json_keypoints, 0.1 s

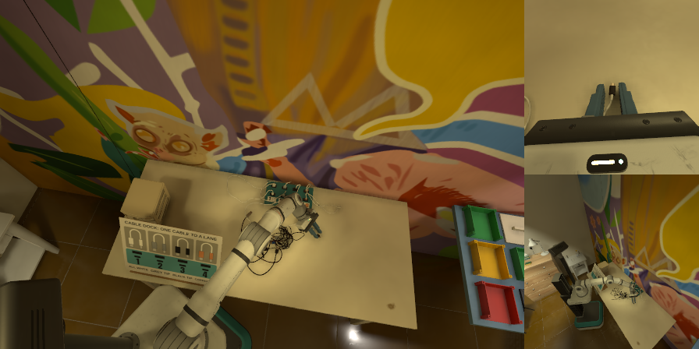R 768 -144 757, 2 -76 -65, -100 -3 0, 21. Base. Camera 173 -166 2194, 41 26 -87, 62 -78 6
{"arm": {"points": [765.5, -52.5, 834.7, 788.6, -143.5, 757.1, 747.3, -144.7, 757.3]}, "base": [0.0, 0.0, 0.000]}

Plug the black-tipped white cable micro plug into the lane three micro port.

{"arm": {"points": [765.5, -52.1, 830.7, 788.6, -143.1, 753.1, 747.3, -144.3, 753.3]}}
